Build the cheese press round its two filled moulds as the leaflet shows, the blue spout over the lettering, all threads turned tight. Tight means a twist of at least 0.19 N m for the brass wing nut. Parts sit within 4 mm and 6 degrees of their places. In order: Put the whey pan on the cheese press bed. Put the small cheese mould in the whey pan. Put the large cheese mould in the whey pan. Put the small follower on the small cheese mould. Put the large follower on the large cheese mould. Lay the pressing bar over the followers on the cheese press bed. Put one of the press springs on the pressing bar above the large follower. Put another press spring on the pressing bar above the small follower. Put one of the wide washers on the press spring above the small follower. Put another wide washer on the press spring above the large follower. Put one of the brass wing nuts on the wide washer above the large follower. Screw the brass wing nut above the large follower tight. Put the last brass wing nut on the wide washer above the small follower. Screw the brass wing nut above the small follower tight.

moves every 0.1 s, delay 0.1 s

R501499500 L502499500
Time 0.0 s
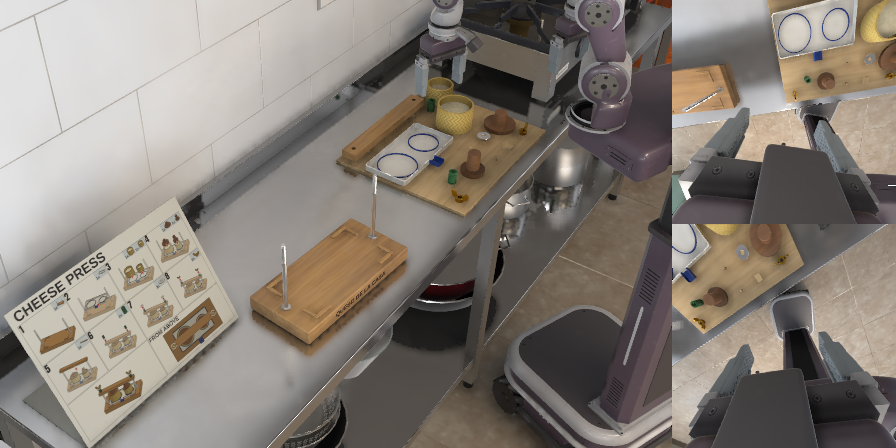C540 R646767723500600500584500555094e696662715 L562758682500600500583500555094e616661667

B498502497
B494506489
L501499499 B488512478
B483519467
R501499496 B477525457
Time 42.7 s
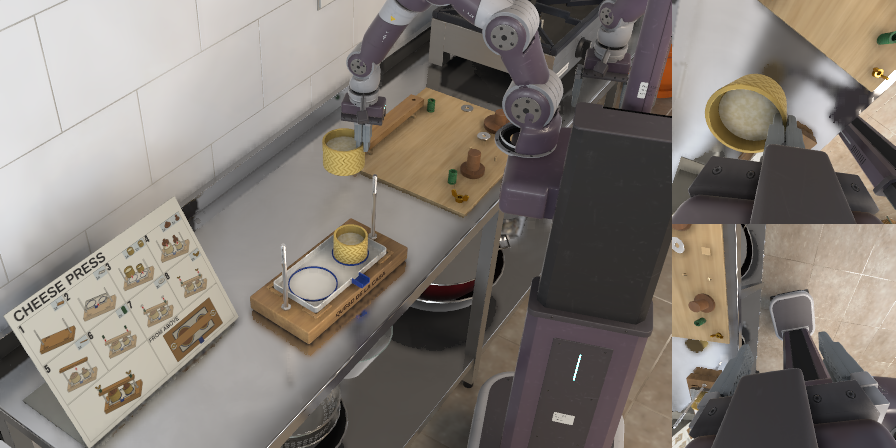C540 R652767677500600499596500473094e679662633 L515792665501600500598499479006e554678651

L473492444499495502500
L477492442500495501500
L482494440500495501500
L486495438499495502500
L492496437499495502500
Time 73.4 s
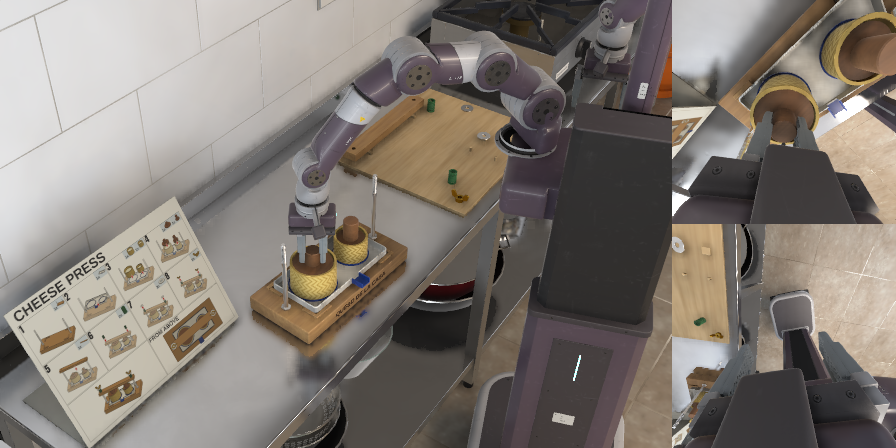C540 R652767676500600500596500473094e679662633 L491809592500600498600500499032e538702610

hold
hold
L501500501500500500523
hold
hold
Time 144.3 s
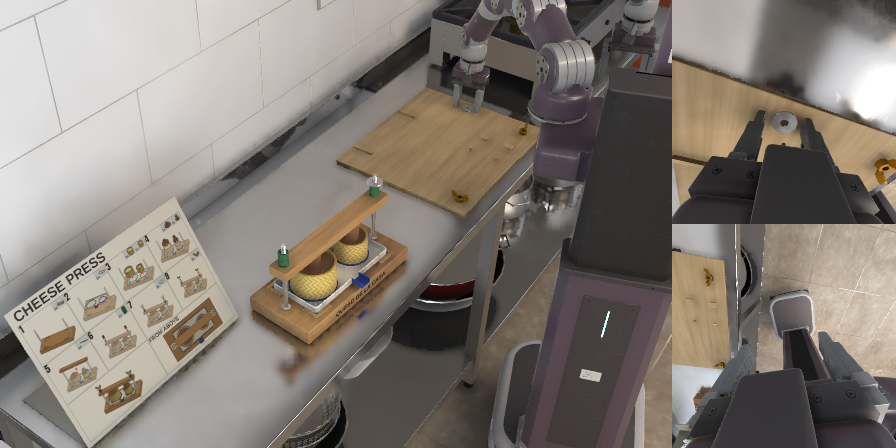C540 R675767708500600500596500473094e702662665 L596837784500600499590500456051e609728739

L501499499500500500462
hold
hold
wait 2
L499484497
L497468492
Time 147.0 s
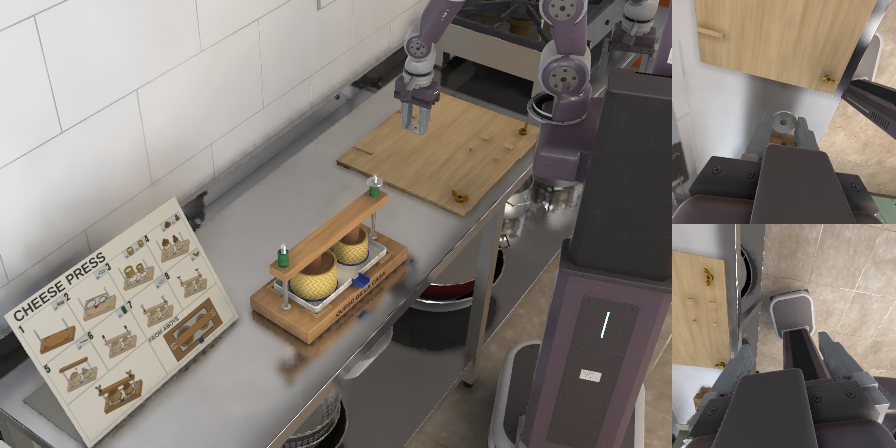C540 R675767708500600499596500473094e702662665 L547785678500600501584500445034e586671670

L479484455
L485488466
L492493481
L498497493499501501500
L500498499
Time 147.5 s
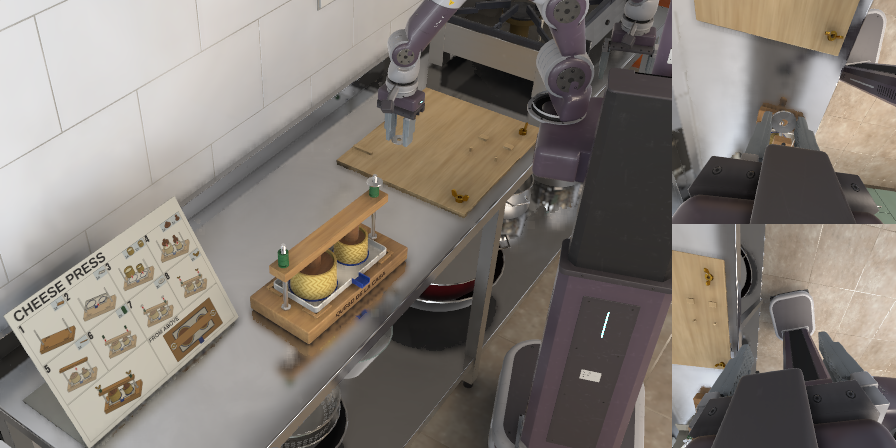C540 R675767707500600500596500473094e702662665 L539780660501600500583500444034e585670663

hold
hold
hold
L501499501
hold
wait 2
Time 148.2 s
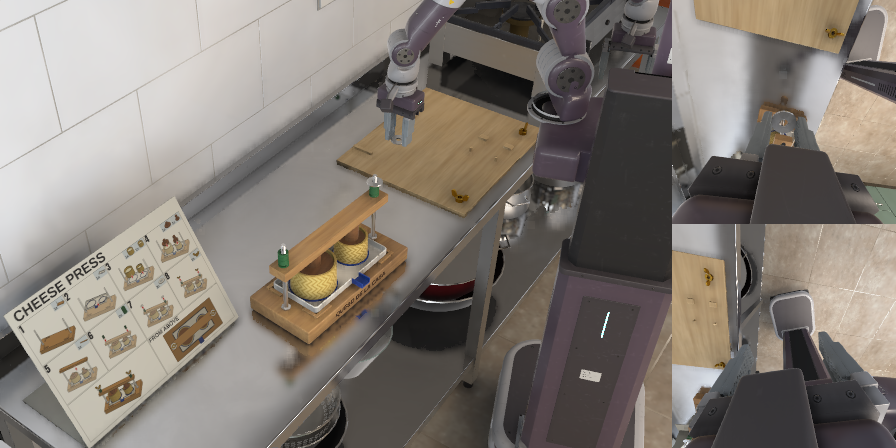C540 R675767708500600500596500473094e702662665 L538780660500600500582500443034e585670663

B498501500
B491503500
B482506500
B472510499
B463513499
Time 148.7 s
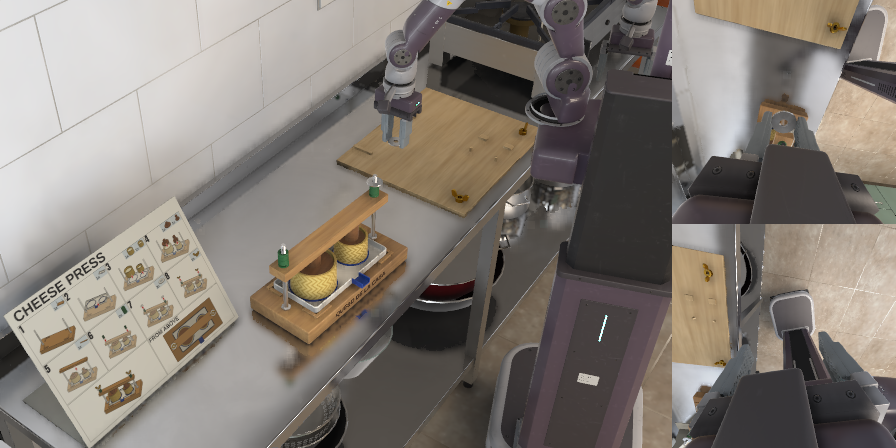C540 R672767704500600499596500473094e699662661 L536779657500600500582500443034e583670660

B455516500
L500500498 B449518500
B443520499
B439522499
B437523499
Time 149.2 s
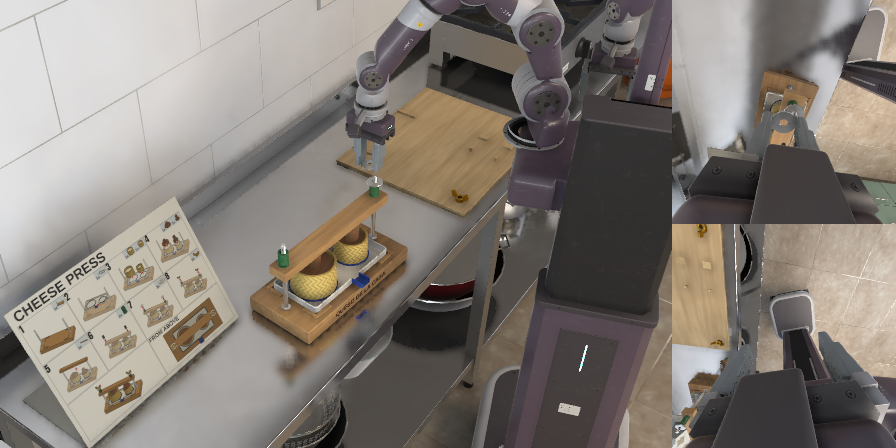C540 R653767677500600499596500472094e680662634 L517780631500600500582500443034e563671632

B436523500
B436522500
B438522499
B442521499
B447519500
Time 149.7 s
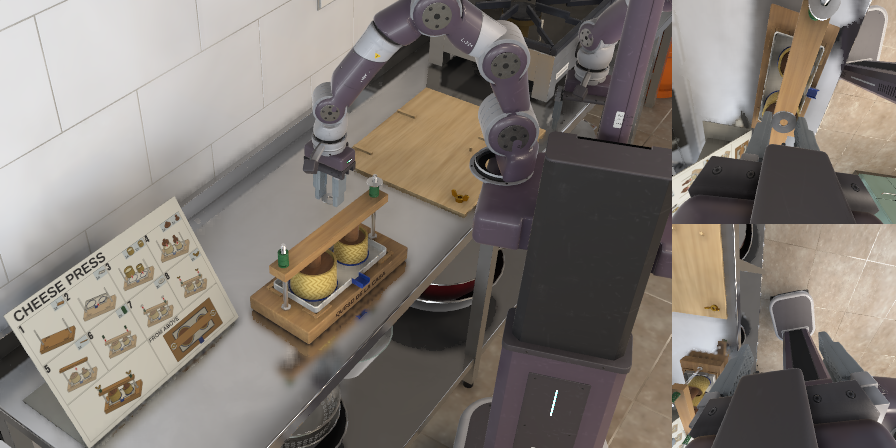C540 R634767650500600500596500472094e663662610 L498780604500600500582500443034e546670609

B453516500
B460514499
B468511499
B477508500
B487505500
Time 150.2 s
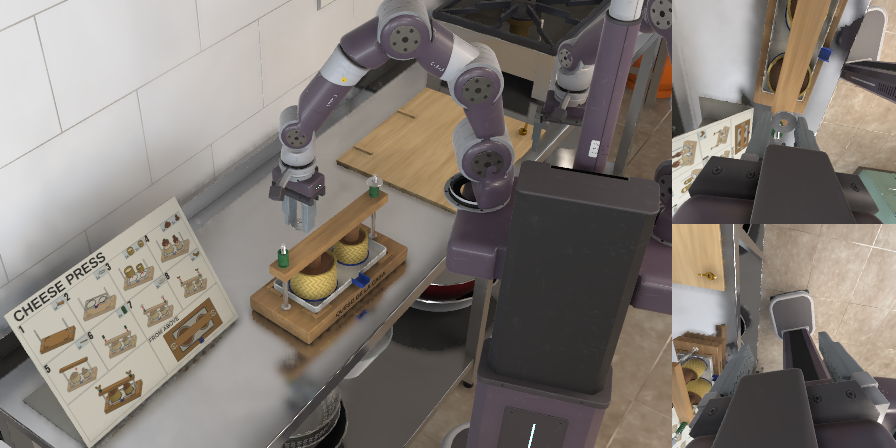C540 R621766631500600500596500472094e648662589 L484780584500600500582500443034e532670588

hold
hold
hold
hold
hold
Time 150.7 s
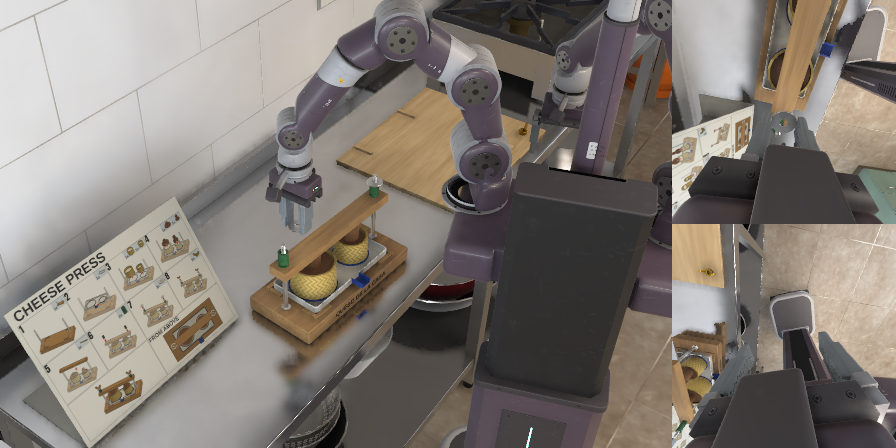C540 R620767630500600499596500472094e646662587 L483780584500600500582500443034e530670586

hold
hold
hold
hold
L500499497
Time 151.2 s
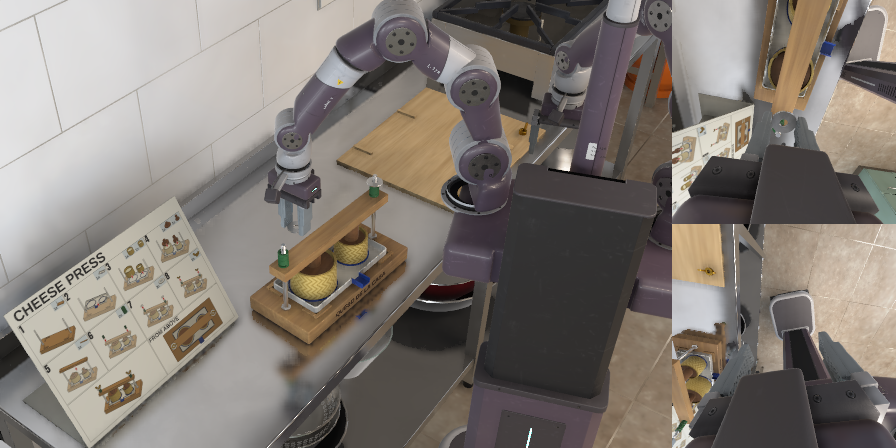C540 R620767630500600500596500472094e646662586 L483780583500600500582500443034e530670585

L498499493500499500500
L498498493
L499498496499499500500
hold
hold
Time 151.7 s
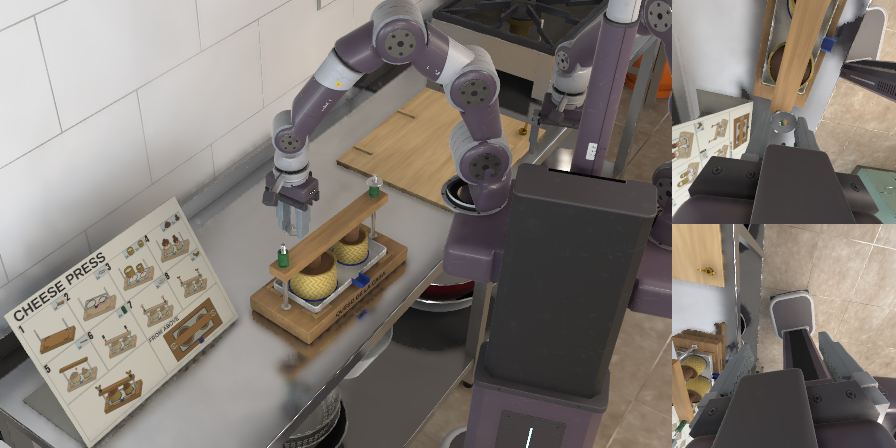C540 R620767630500600500596500472094e646662586 L482780581501600499583499444034e529671585

hold
hold
hold
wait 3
L497501496
L493503491
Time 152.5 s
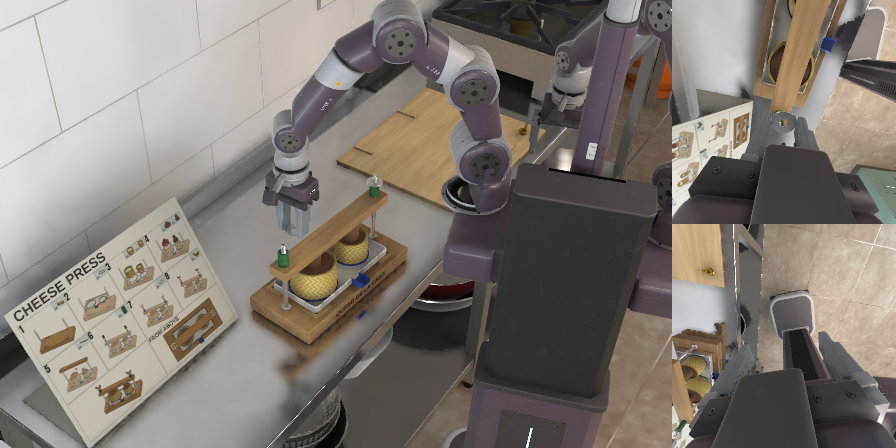C540 R620767630500600500596500472094e646662586 L481780580501600499583499444034e528671584

L491504489
L490504489
L493504491
L495503494
L499504497
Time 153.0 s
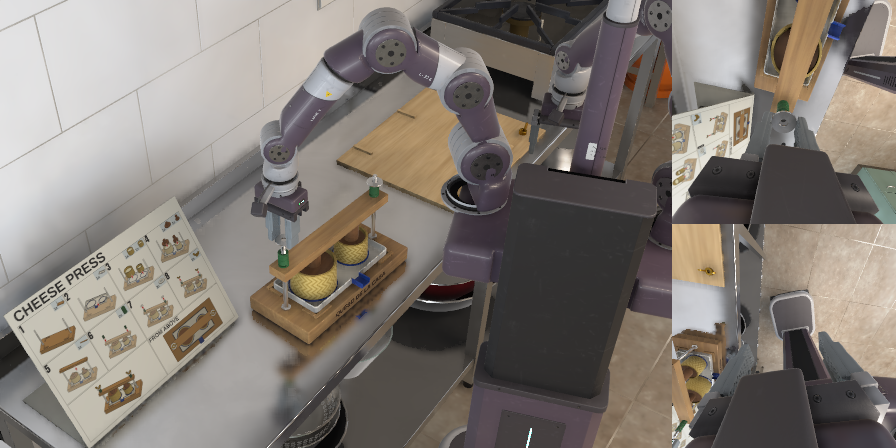C540 R619767630500600500596500472094e646662586 L477782575501600499583499444034e524674582

L500504499
L501504500
L501503501
L501503500
L501503500
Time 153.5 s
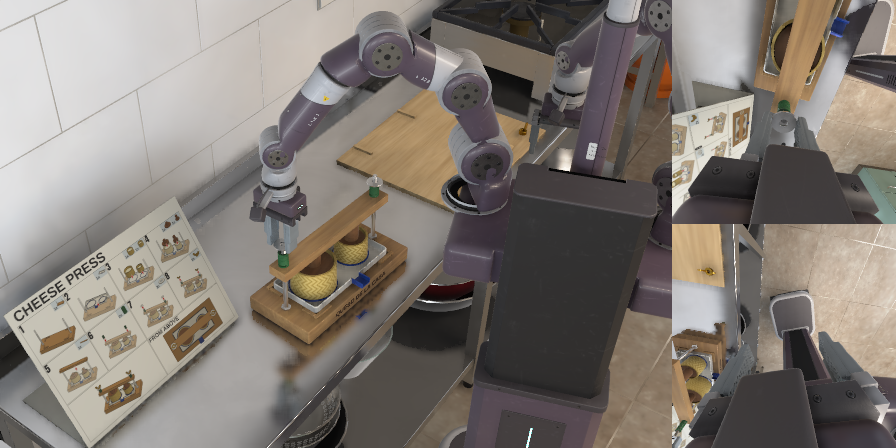C540 R620767630500600500596500472094e646662586 L476785575501600499583499444034e523676581

L501502500
hold
hold
hold
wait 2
L501504500
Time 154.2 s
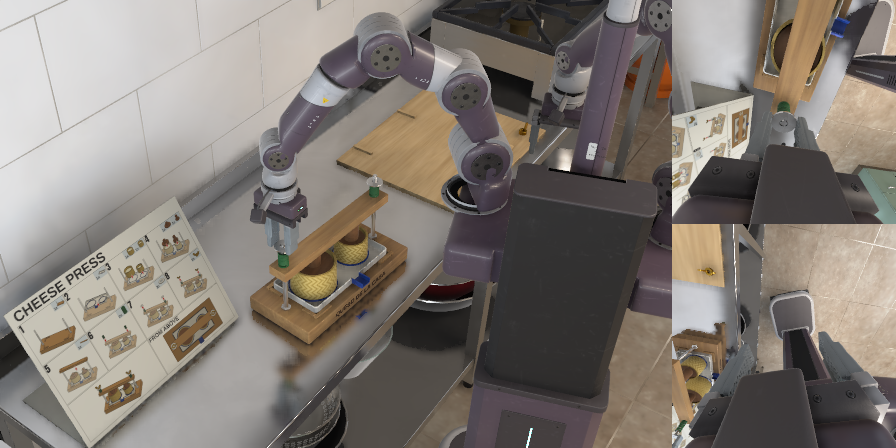C540 R620767630500600500596500472094e646662586 L476785575501600499583499444034e522676581

L501509500
L501509500
L501506500
hold
hold
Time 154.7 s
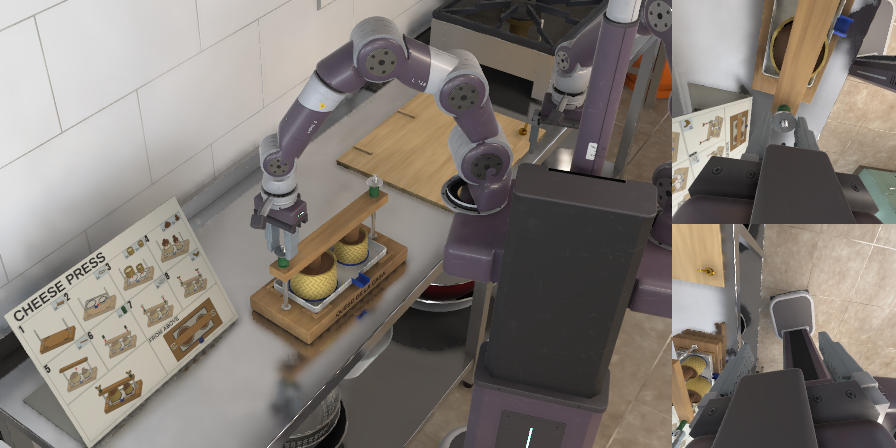C540 R620767630500600500596500472094e646662586 L476789575500600499583499444034e520678581

hold
L501501500501500500518
hold
hold
hold
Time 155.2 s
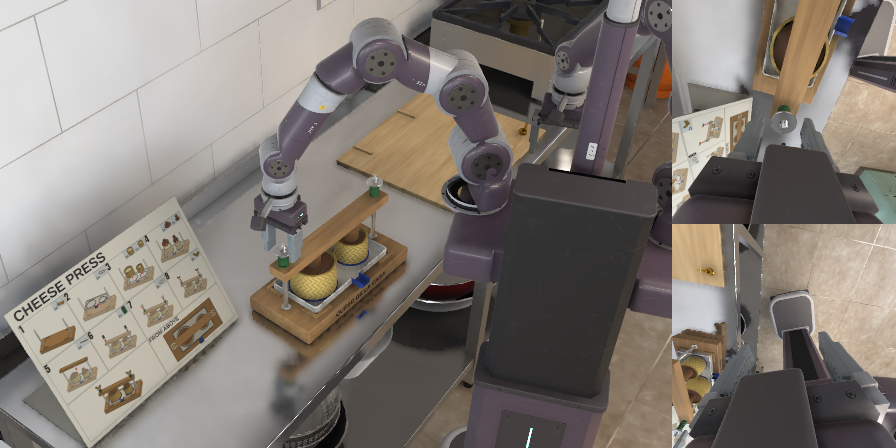C540 R619767630500600500596500472094e646662586 L476789575500600500583500444052e520678581

hold
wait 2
L505485504
L511472510500498500500
L525470522500494500500
L538476535500490500490
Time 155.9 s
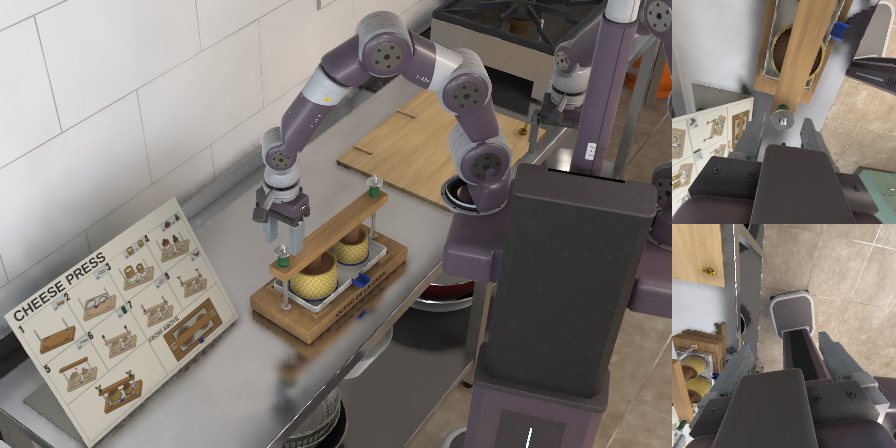C540 R619767629500600500596500472094e646662586 L479782578500600500584500446052e528671584

L545485543500488500500
L547493545500487499500
L547497545500487499500
L547499545501488499500
L547500545501488499500
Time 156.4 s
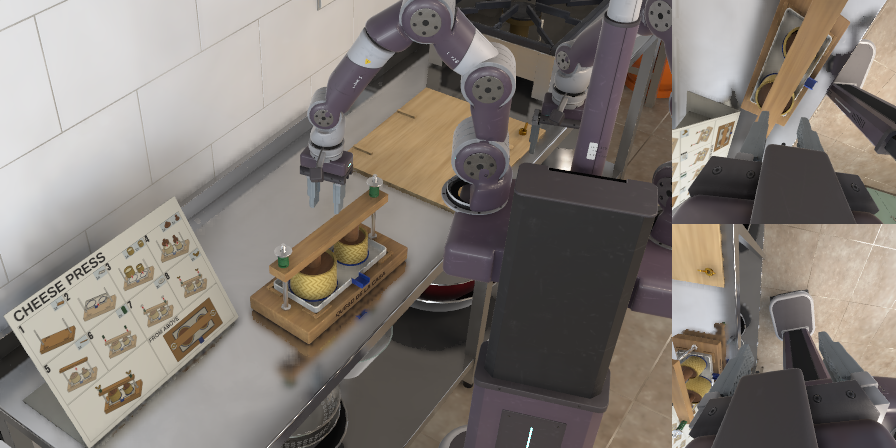C540 R620767630500600500596500472094e646662586 L503777601499600499594500466042e546664594

L548499545501487499500e522494514
Re499500501 L549500545501487499500e518493514
L548501544501487499500
L548504544501487499500
L548507545502487499500
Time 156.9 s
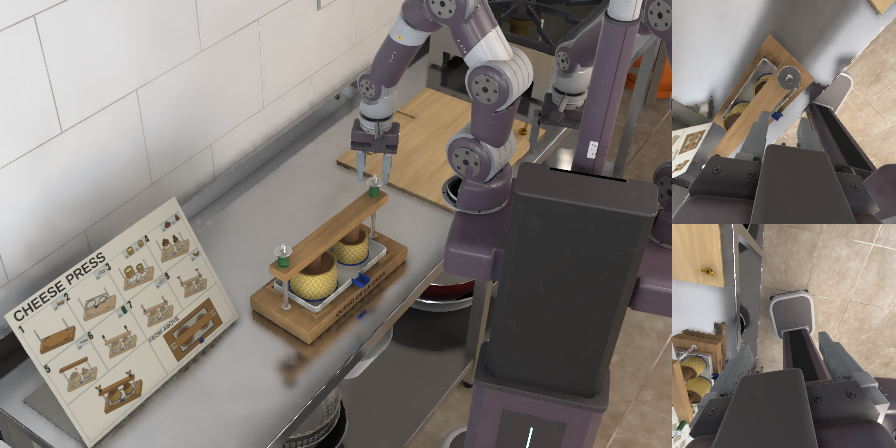C540 R620767630500600500596500472094e646662587 L527777625499600498599501489042e556661602

L548512544502487499500
L546516543502487499500
L545521542501486499500
L544526541501486499500
L542532538502487498500
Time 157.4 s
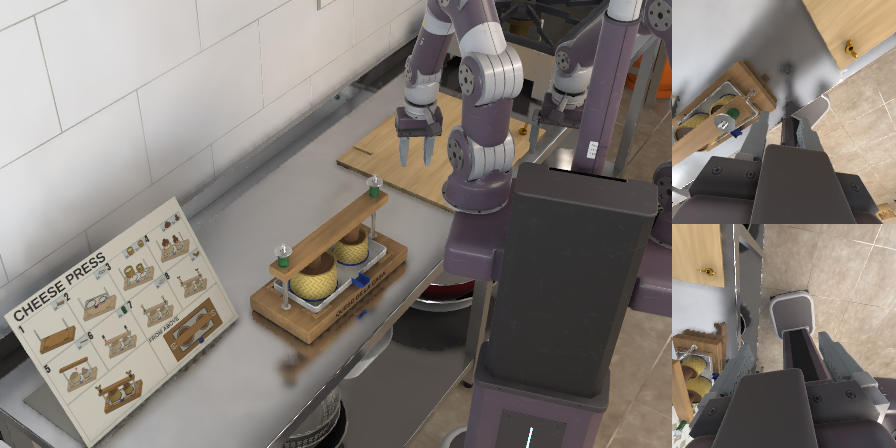C540 R620767630500600500596500472094e646662587 L551786649498600498599502514042e562668621

L539536536502487498500
L536540534502487499500
L535544531502487499500
L534545530501487499500
L532543529501488500500
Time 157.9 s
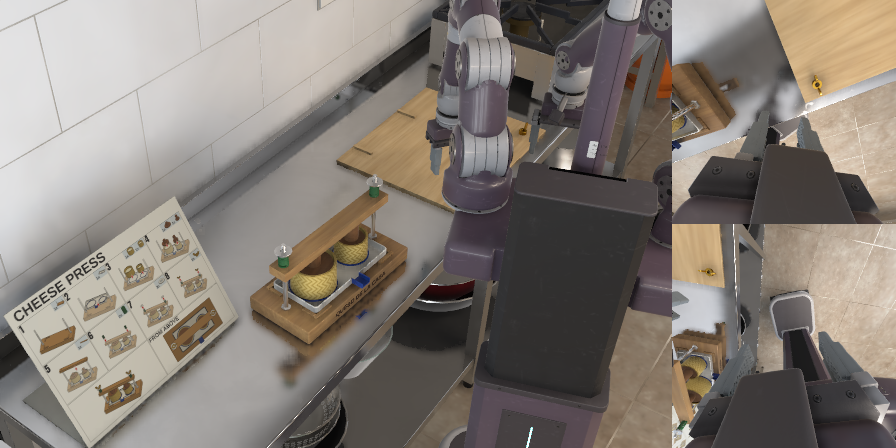C540 R620767630500600500596500472094e646662587 L570808668499600499593501538042e572688644

L526534522502491500500
L518523515502494499500
L511513508501496499500
L506507504
L503502501501499499500
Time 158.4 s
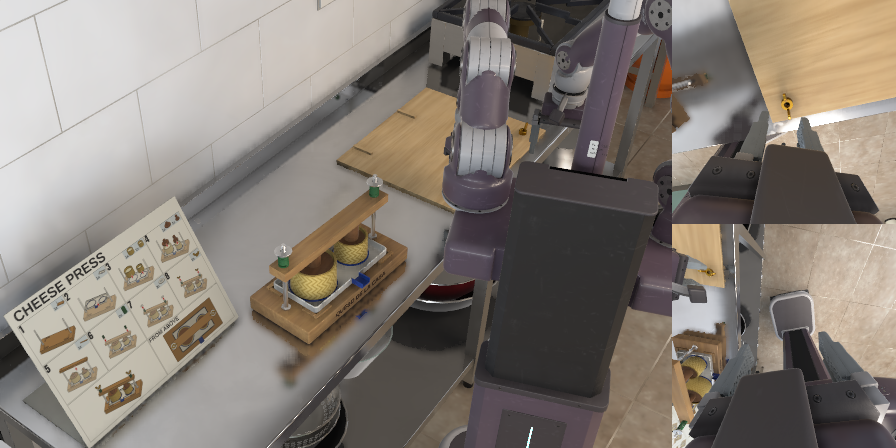C540 R620767630500600500596500472094e646662586 L580822677499600499587501550042e578700651

hold
hold
hold
hold
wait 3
L499510500
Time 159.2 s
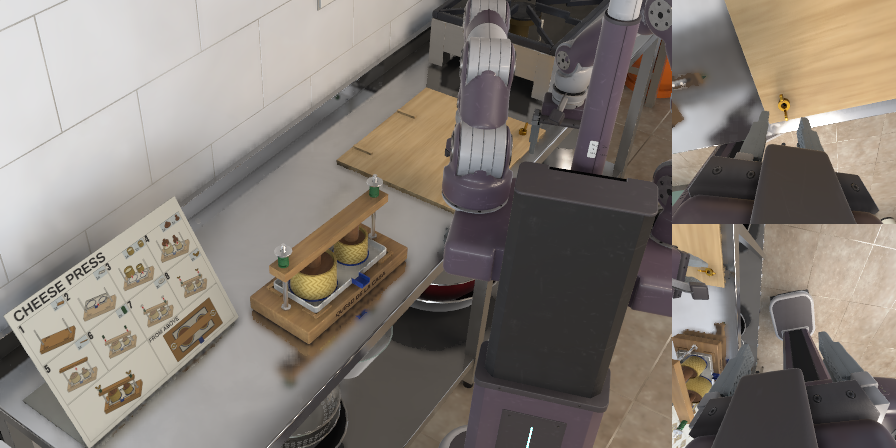C540 R620767630500600500596500472094e646662587 L580822677500600500587500550042e578700651

L498522501500499501500
L499528501
L500526500
L500518499
L500509499
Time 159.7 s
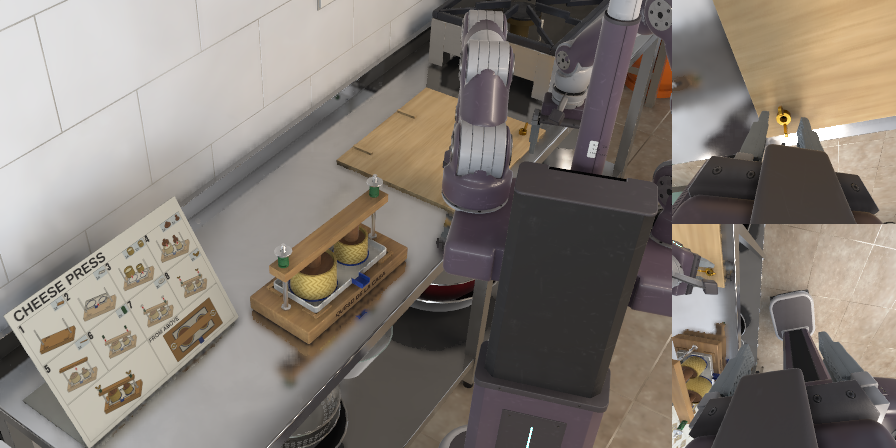C540 R620767630500600500596500472094e646662586 L579834678499600499586501551042e578711656

L500503499
hold
hold
L501499499500500500460
L501499499500500500460
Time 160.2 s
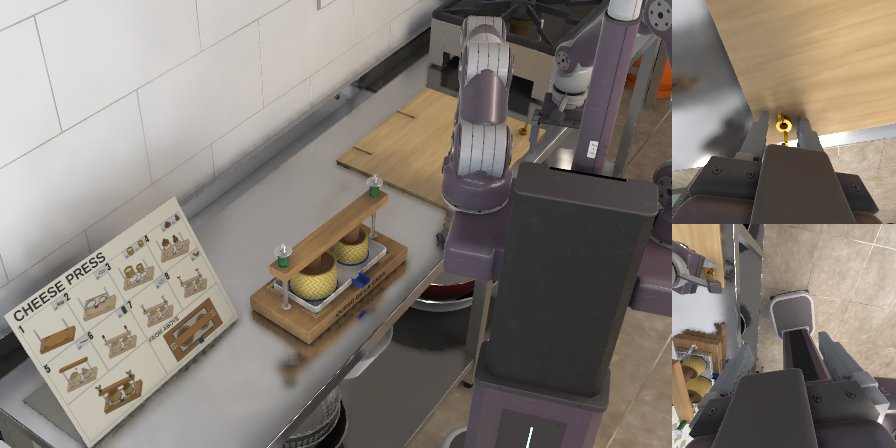C540 R620767630500600500596500472094e646662586 L579836678499600499586501551042e578712656

L501499499500500500460
hold
hold
hold
L499485497
L498469494
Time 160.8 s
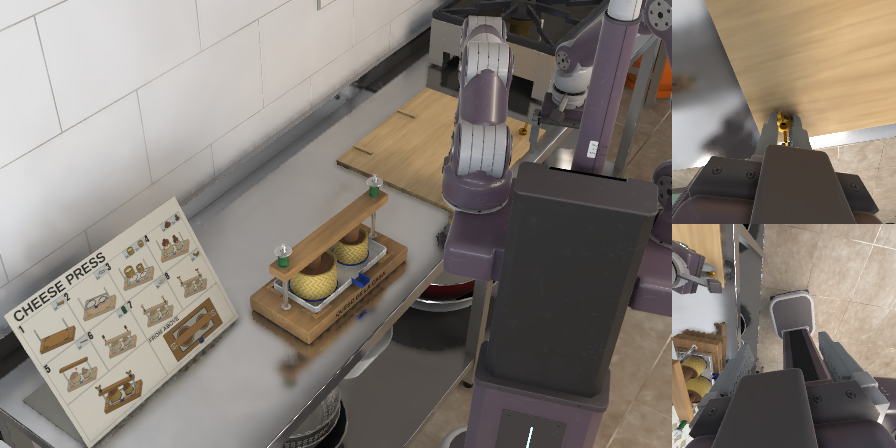C540 R620767630500600499596500472094e646662586 L579834678499600499586501551019e578710655

L493457486
L487452475500501500500
L483452467
L481453464
L480456462
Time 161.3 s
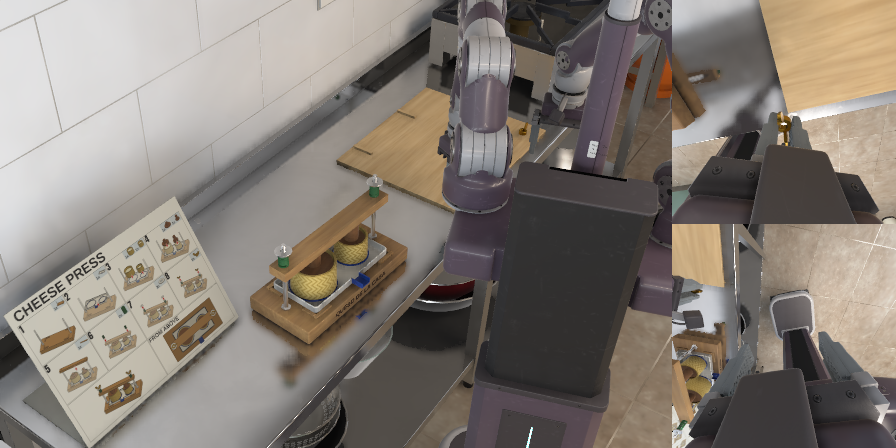C540 R620767630500600499596500472094e646662587 L572810665500600501587500550019e573686641

L478457461499501500500
L475459461
L472462460
L468467459498501501500
L464471459
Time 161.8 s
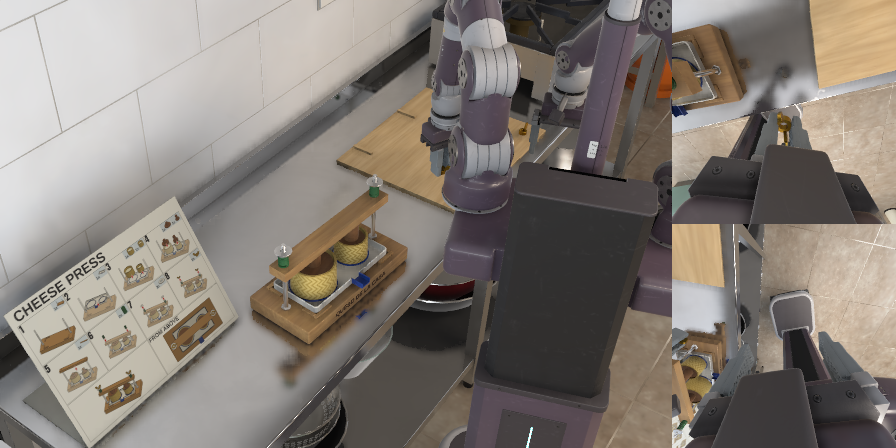C540 R620767630500600499596500472094e646662587 L558789644500600501587499549019e564667617

L460476459
L457480460499501501500
L455485461
L453489462
L451493463
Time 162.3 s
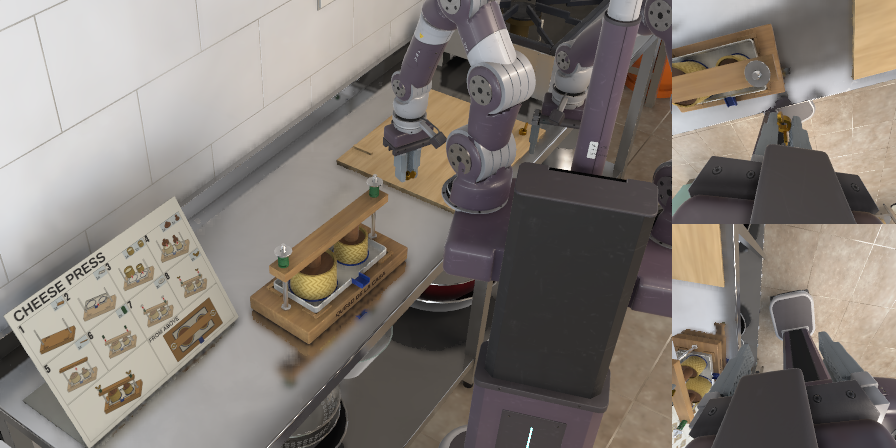C540 R620767630500600500596500472094e646662587 L535780624501600501588499548019e558661599

L449496465499501501500
L448498465
L448499465
L448499465
L449499465
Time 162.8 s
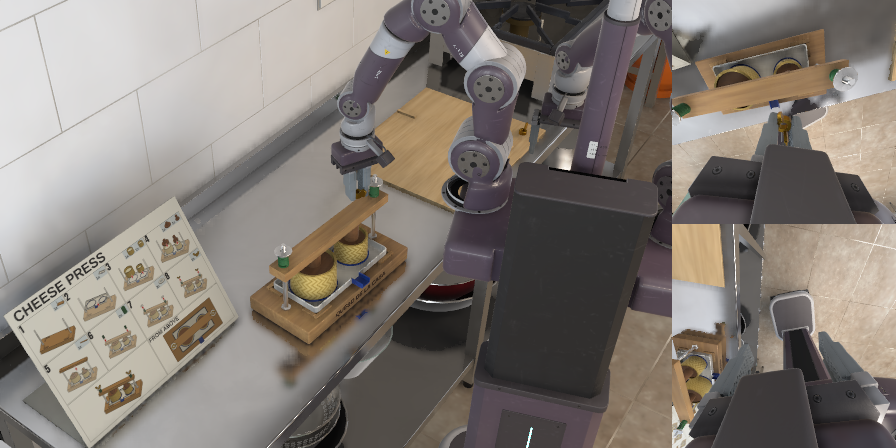C540 R620767630500600500596500472094e646662587 L511779607502600501588498547019e548662595

L449499465499501502500
L449499465
L449499465499501501500
L452499467
L462499474
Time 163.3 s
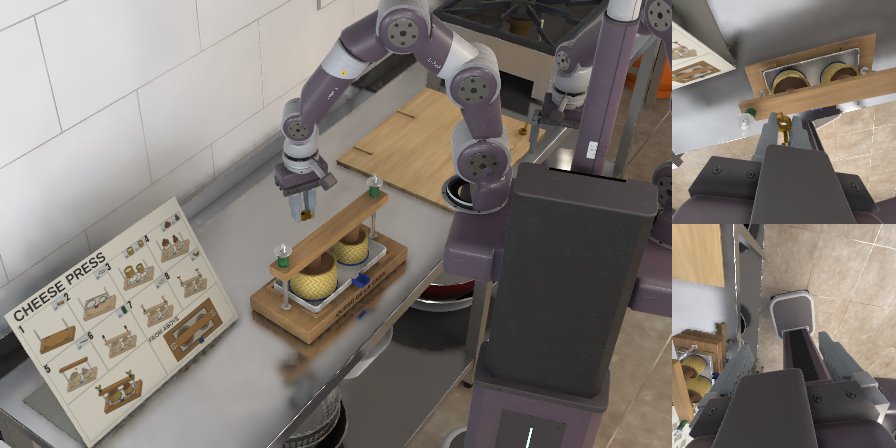C540 R620767630500600500596500472094e646662587 L484779589501600501589498545019e531668589

L474499482
L485498490
L493498495
L498499498
hold
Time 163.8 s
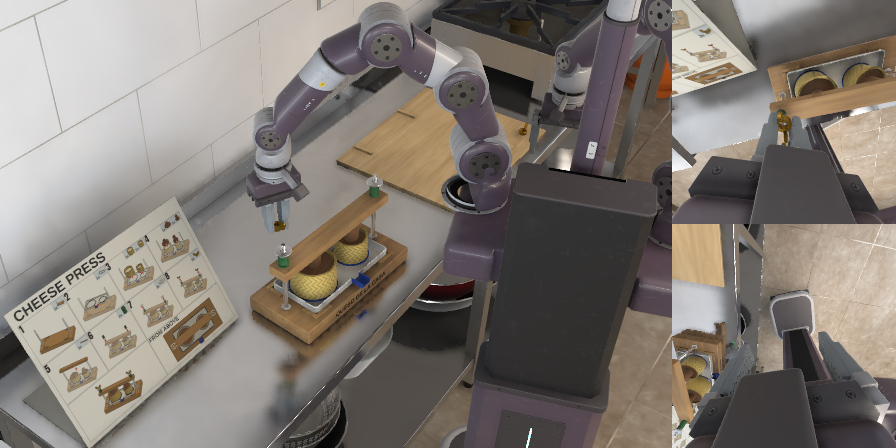C540 R620767630500600500596500472094e646662586 L473779582500600500589500545019e523673585

hold
hold
L501499500
hold
L501499501
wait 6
L504501495
L507503490
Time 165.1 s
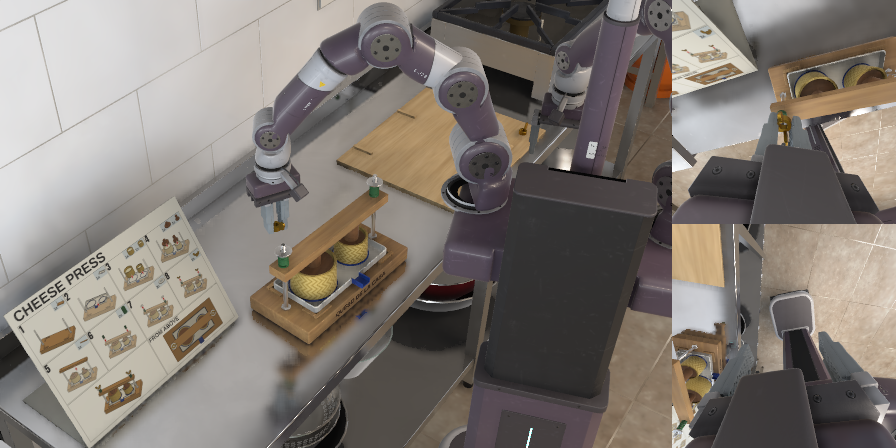C540 R620767630500600500596500472094e646662586 L473779581500600500589500545019e523673584

L508504488
L508503488499500500500
L507503490
L505504493
L502504497
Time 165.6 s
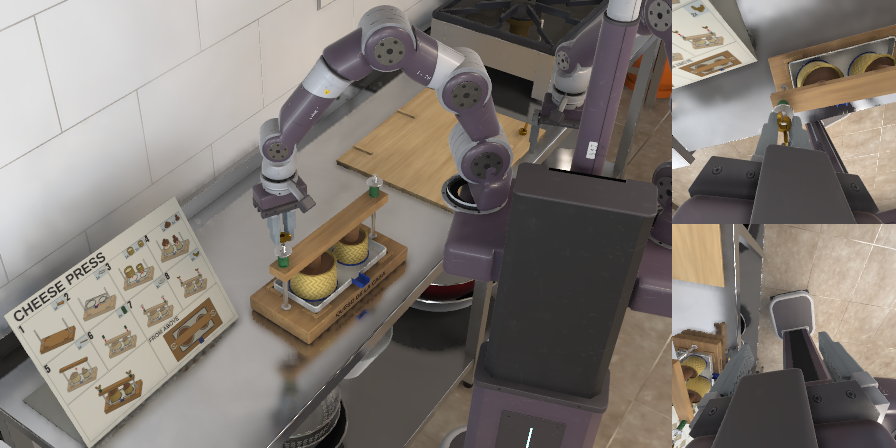C540 R620767630500600500596500472094e646662587 L477782576501600499589500545019e524673582

L501504499
L501504500
L501503500
L501502500
L502502500
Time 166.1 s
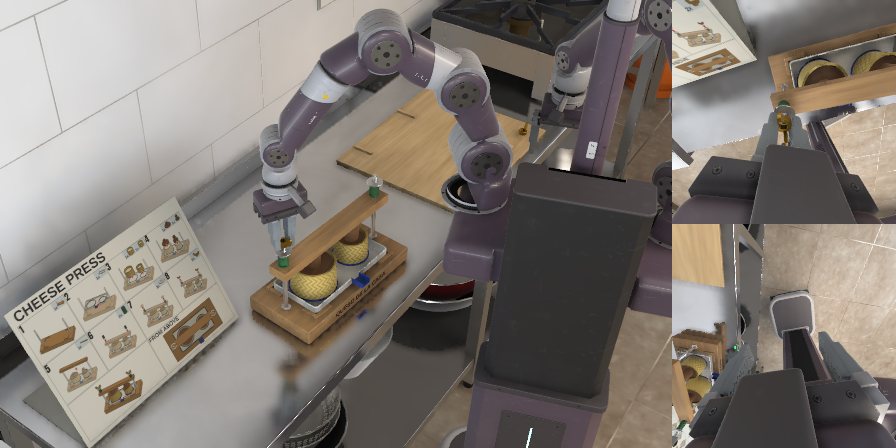C540 R620767630500600500596500472094e646662587 L477784576501600499589500545019e522674582

hold
L501500500
hold
hold
L501502500
L501504500500504500500
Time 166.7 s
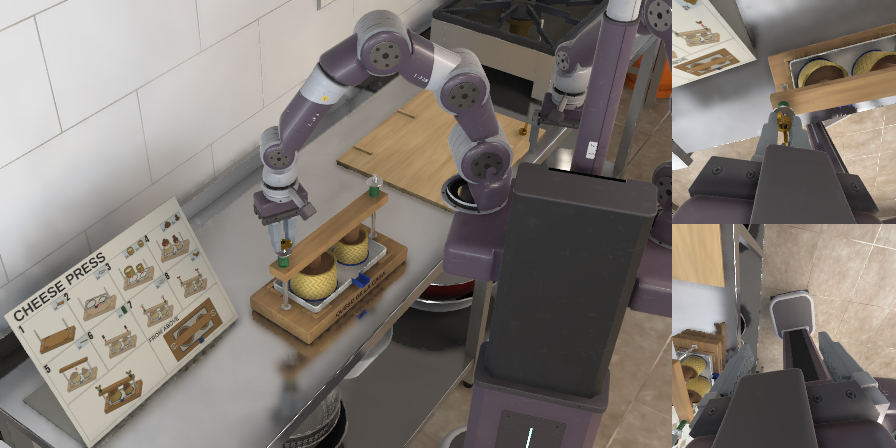C540 R620767630500600500596500472094e646662587 L477785576501600499589500545019e522675582

L501504500500520500500
L501501500500536500500
L501501500500545500500
L501501500500547500500
L501501500500547500500
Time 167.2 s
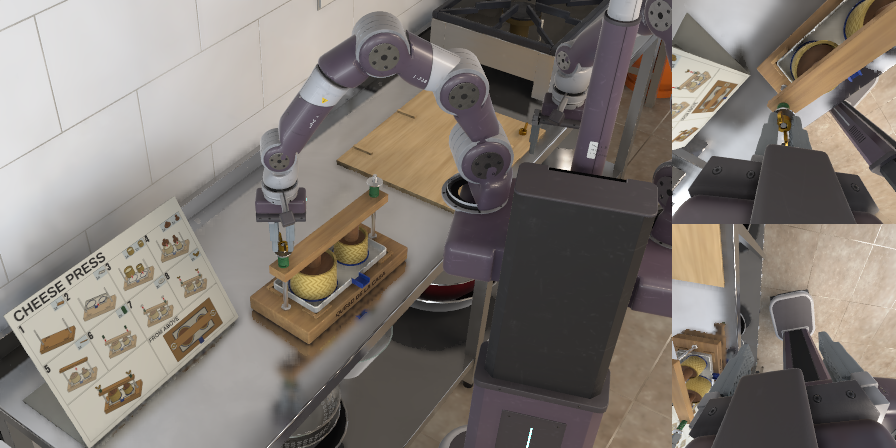C540 R620767630500600500596500472094e646662587 L477786576500600499600499493019e521676582

L501500500500543500531
L502497499500527500500
L504494498500510500500
L507492497500502500500
L509493498
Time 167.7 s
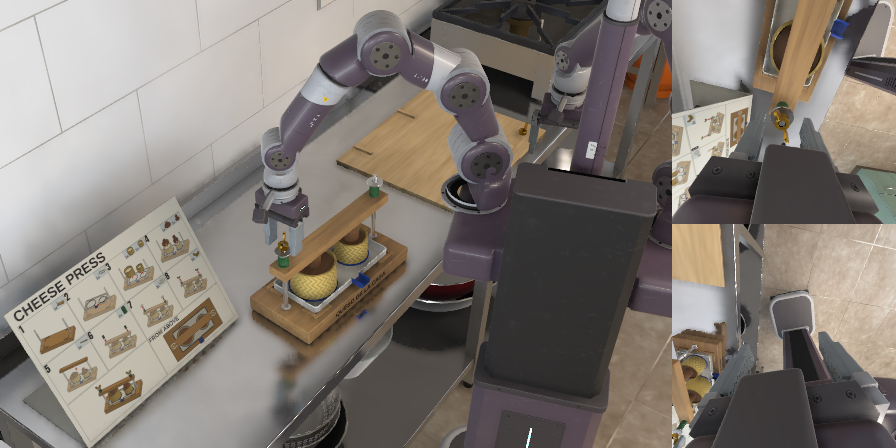C540 R619767630500600500596500472094e646662587 L477785575500600499584499445050e522675581

L513496507500495500500
L517499515500490500500
L523500510500488500500
L526500499500488500500
L519499487500489500500
